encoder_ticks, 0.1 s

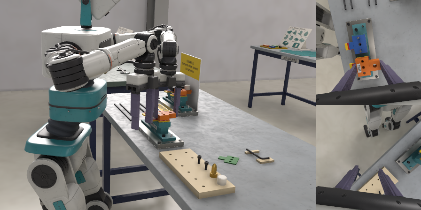R joints 102 71 -85 130 -77 100 -93, 330 -280 153, 0 0 -100, 45 90 0, 70. L joints 100 12 -95 99 -81 85 -157, 393 -11 104, 0 0 -100, 89 45 0, 76. Torso joints 366. Base. Camera 455 -1417 546, -6 96 -28, 100 8 5
3204,2854,1082,3527,1176,3183,990,70,3188,2184,964,3173,1130,3020,262,76,366,0,0,2048

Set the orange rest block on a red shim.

3204,2854,1082,3527,1176,3183,989,70,3187,2184,963,3174,1128,3019,263,87,366,0,0,2048
